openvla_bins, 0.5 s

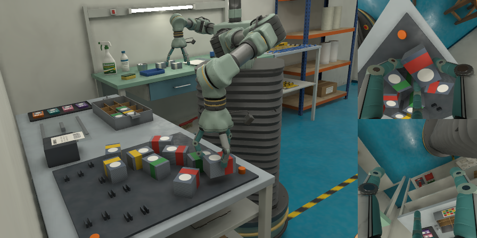R 9 -350 1784, 7 94 34, -40 34 -85, 142, tips 0 -82 147, 71 41 147, -71 41 147. L 111 109 841, 8 94 34, 31 30 -90, 62, tips 0 43 146, 32 -19 146, -32 -19 146. Base. Camera 478, -8 -94 -34

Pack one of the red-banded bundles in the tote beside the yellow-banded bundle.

128 128 128 128 128 128 255 128 128 128 128 128 128 128 128 128 82 84 193 130 166 141 85 128 128 128 130 129 129 127 128 128 128 128 128
